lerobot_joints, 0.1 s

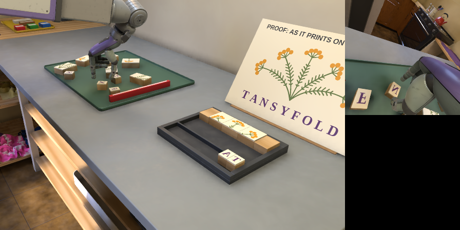R joints -3 77 132 25 -105 -138, 549 90 53, 0 0 -100, -78 62 0, 22, tips 15 19 122, 16 76 123, 6 36 87, -9 31 78, -19 32 71. Torso joints 710. Base. Camera 99 -868 443, 55 70 -46, 79 -61 2
{"j1.pos": -3.0, "j2.pos": 77.1, "j3.pos": 131.8, "j4.pos": 24.6, "j5.pos": -105.3, "j6.pos": -138.2, "grip.pos": 24, "thumb_x.pos": 15.0, "thumb_y.pos": 18.8, "thumb_z.pos": 122.3, "index_x.pos": 15.6, "index_y.pos": 75.6, "index_z.pos": 123.4, "middle_x.pos": 6.4, "middle_y.pos": 36.2, "middle_z.pos": 86.7, "ring_x.pos": -8.6, "ring_y.pos": 31.3, "ring_z.pos": 78.4, "little_x.pos": -18.5, "little_y.pos": 32.0, "little_z.pos": 70.7, "t1.pos": 710.4, "forward.pos": 0.0, "left.pos": 0.0, "turn_left.pos": 0.0}

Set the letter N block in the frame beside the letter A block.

{"j1.pos": -3.0, "j2.pos": 76.8, "j3.pos": 131.9, "j4.pos": 24.5, "j5.pos": -105.1, "j6.pos": -138.3, "grip.pos": 24, "thumb_x.pos": 14.8, "thumb_y.pos": 18.1, "thumb_z.pos": 122.3, "index_x.pos": 15.5, "index_y.pos": 75.6, "index_z.pos": 123.2, "middle_x.pos": 6.4, "middle_y.pos": 36.4, "middle_z.pos": 86.1, "ring_x.pos": -8.5, "ring_y.pos": 31.3, "ring_z.pos": 77.4, "little_x.pos": -18.3, "little_y.pos": 32.1, "little_z.pos": 71.2, "t1.pos": 710.4, "forward.pos": 0.0, "left.pos": -0.1, "turn_left.pos": 0.0}
